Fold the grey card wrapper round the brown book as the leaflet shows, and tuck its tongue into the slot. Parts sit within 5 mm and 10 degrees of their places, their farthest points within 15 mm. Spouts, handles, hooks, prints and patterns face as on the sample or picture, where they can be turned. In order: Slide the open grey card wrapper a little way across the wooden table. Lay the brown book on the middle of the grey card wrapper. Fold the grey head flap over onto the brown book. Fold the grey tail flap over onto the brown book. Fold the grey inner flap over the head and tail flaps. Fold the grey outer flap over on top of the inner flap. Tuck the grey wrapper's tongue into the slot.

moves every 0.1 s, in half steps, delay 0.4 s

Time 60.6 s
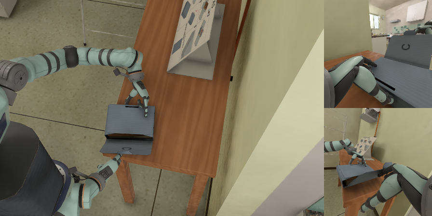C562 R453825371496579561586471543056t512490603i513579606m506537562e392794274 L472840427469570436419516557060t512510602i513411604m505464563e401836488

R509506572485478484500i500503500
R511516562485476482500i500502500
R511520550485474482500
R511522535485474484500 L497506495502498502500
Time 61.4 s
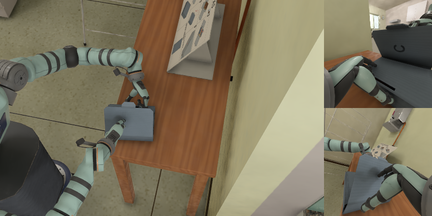C562 R457824400498587549564463568056t512490603i513579606m506537562e407794299 L472840427469570436419516557060t512510602i513411604m505464563e401836488

R503514505503488497500 L495496511494476490500
R502514502508490500500 L497496512499466496500i499504501
R500516500510492500500 L500496510500462498500i500502500
R500518502508494500500i500499500 L501498513500462502500i501501500e465520500
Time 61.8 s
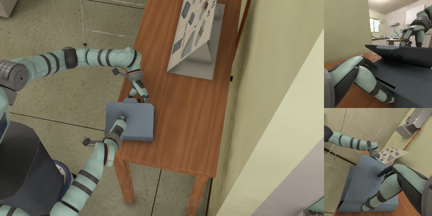C562 R459829404499591542549463579056t512490603i513580606m506537562e408800306 L472839428474569432420524555055t514509602i510418605m505464563e398838487

R499516504504500501500 L501500513499462504500i501499500
R497512503502506500500 L503500515501464506500t503499500i501498500
R495510505500508500500 L506498520502466509500i501498500
R495508505500508500500i499498501 L511492525502470509500t501499500i501498500
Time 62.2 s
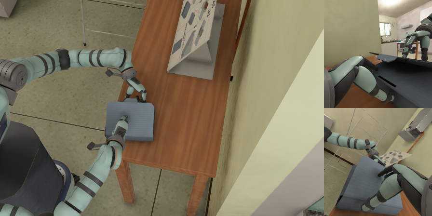C562 R460832405496589546542459581057t512490603i513581606m506537562e407808308 L473839431493568427411529536051t515508603i510425606m505464563e390843489

R493504503500508500500 L518482531501478506500t498501501i501493499
R494502501500506500500i500497500 L523474528499486504500t497502501i501490498
R496500501500504500500e502492498 L521470517t497503501i501491498
Rt501500500i500499500 L515474507t497503500
